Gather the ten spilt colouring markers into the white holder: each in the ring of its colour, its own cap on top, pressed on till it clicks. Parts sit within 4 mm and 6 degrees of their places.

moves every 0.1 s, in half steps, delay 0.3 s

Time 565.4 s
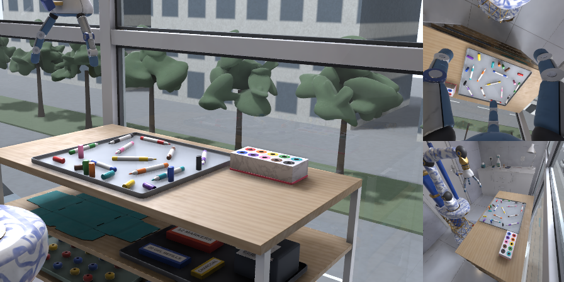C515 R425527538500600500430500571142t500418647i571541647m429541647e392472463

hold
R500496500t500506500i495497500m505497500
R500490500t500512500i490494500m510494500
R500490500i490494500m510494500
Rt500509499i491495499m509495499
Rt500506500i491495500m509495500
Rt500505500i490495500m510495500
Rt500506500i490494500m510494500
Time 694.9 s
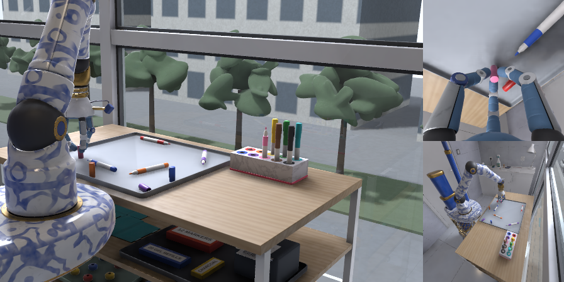C515 R406599612499600500447500415014t500486647i514508647m486508647e425489548

Rt500511494i488492492m513492492
Rt500510495
Rm513494493
hold
Ri490492494
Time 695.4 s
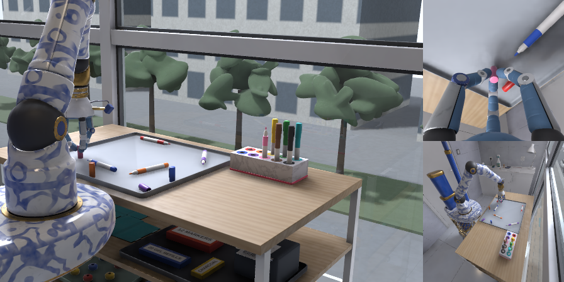C515 R406599612499600500447500415010t500488647i512508646m488506646e425489547

R500496500
R503486499
R508472498
R525450495
R550434490500502500500
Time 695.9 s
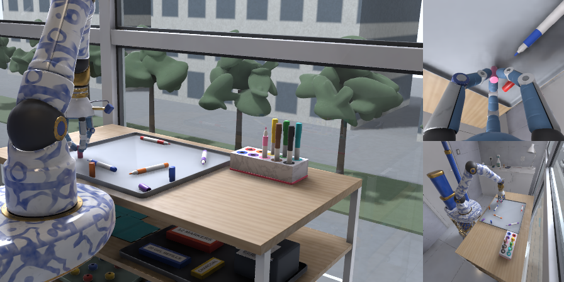C515 R406599612499600500447500415010t500488646i512507646m488507646e425489547

R581426482500506500500e514468447
R606426477498512499500e516470443
R620432474498516499500i490491494e520478448
R630442473498520499500e521484457
R634450471498524499500
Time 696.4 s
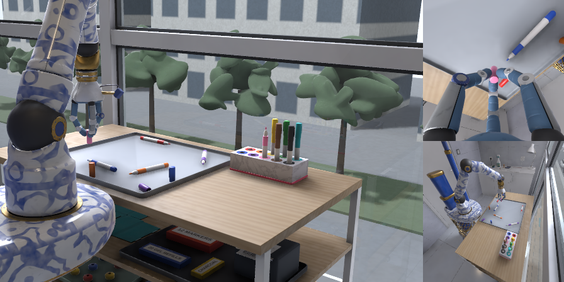C515 R416585610499600501445500416010t500488646i512507646m488507646e427483538

R634456471500524500500
R637460470500526500500
R636464472498526499500
R638468471498528499500
R638472471499528497500
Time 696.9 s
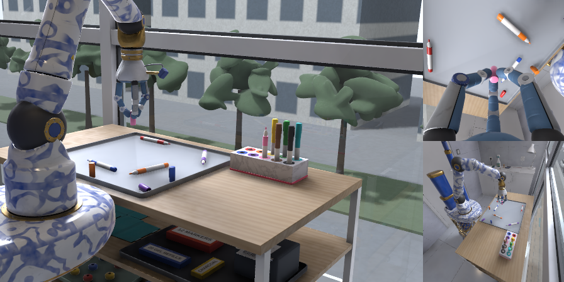C515 R450570602499600501431500428010t500488646i512507646m488507646e433479527

R638476471499528497500
R638478471498528499500
R641482471498528499500
R641486471499528497500
R641492471501526498500
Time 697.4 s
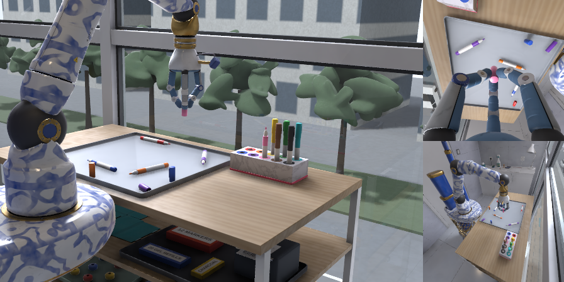C515 R487562594500600500415500448010t500488646i512507646m488507646e444482526

R636500472501524498500
R619510475499520497500
R593518482499516497500
R559522491t500510495i490490494
R532522495501504498500
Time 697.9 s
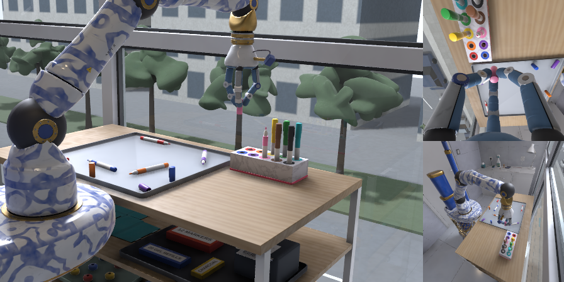C515 R525559586499600500405499470010t500488646i512507646m488507646e463495531

R511514498
hold
hold
hold
R499504502498500499500i489491493m511494494
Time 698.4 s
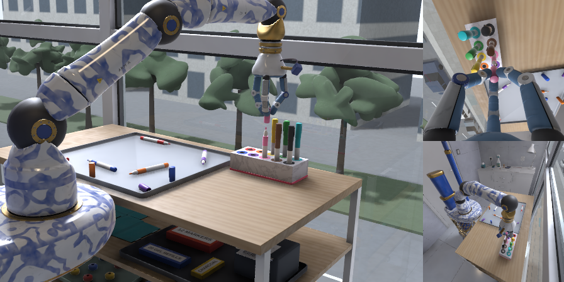C515 R539564583500600500402500478010t500488646i513507647m489507646e473506534

R498510503496500499500
R498518503
R499522502
R501524498
R501524498
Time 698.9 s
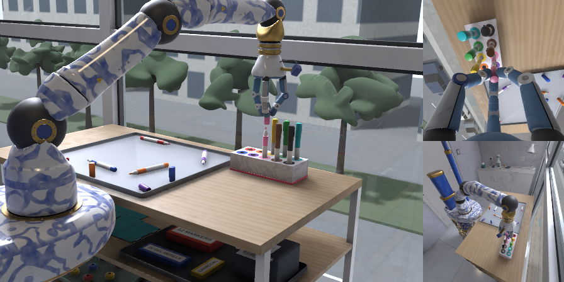C515 R539565583501600498402500478010t500488646i513507647m489507646e473506535

R500524500
R498520499
R500516500
R500510500
hold
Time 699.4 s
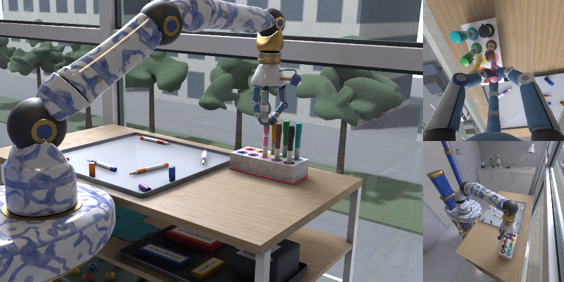C515 R539571583501600498402500478010t500488646i513507647m489507646e473507535

hold
R500504500t500507496i492493495m508495496
R500500500t500503499i497498499m503498499
R500498500t500499500i501500500m499500500
R499494502t500499500i501501500m499501500
R499484502t500499500i502501500m499501500
R493472500500502500500t500498499m498501499
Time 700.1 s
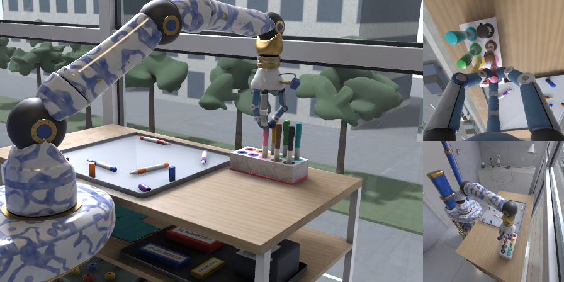C515 R539573583501600498402500478011t500487647i513507647m488507646e473506535

R473466497503518499500t500494500i505503500m495503500
R447466496504536498500t500489500i509505500m490506500
R414482496504552498500t500487500i510506500m489506501
R388504496504562498500e408418476
R375520494506562499500e402426474
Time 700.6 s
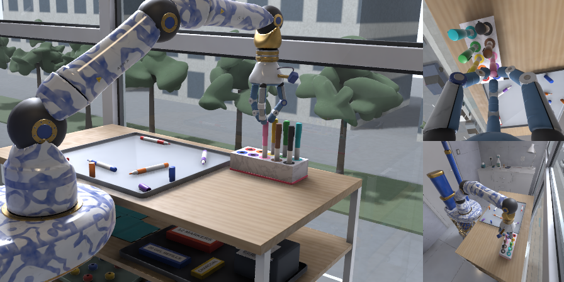C515 R537568583501600499401500483017t500484646i515508647m486508646e471503534

R370530494506556499500m498501500
R368538493504550501500
R367542494503546502500
R369548495503542502500
R369554495503538502500
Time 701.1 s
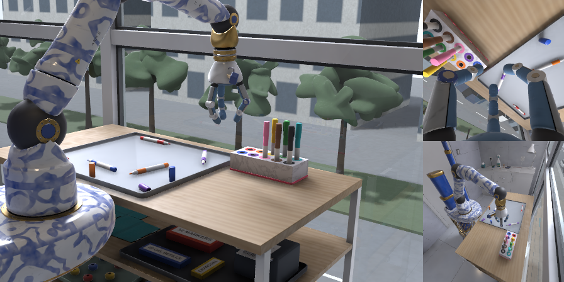C515 R508570582504600502406503534042t500471647i525514647m475514647e448484527

R372558495503534502500
R377562494503528502500
R400562496502520501500
R426558497501512503500
R455546499
